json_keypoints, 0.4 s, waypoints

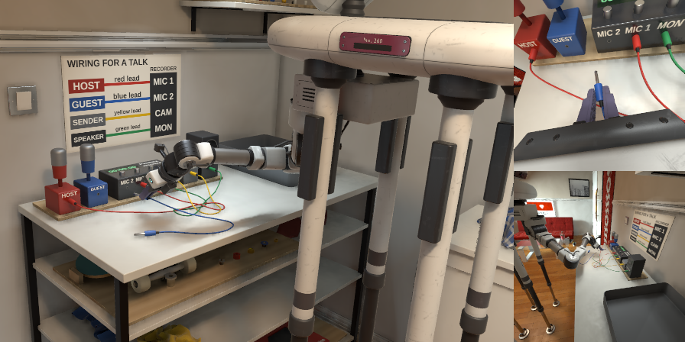R 760 128 67, 69 13 -71, 18 -98 -1, 14. Base. Camera -467 974 600, 65 -71 -29, -73 -69 5
{"arm": {"points": [676.6, 111.6, 152.4, 756.8, 144.3, 67.6, 762.9, 111.2, 67.3]}, "base": [0.0, 0.0, 0.000]}

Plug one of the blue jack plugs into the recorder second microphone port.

{"arm": {"points": [728.5, 109.0, 148.2, 812.9, 120.7, 63.2, 813.1, 100.7, 63.0]}, "base": [-0.1, 0.3, 0.000]}
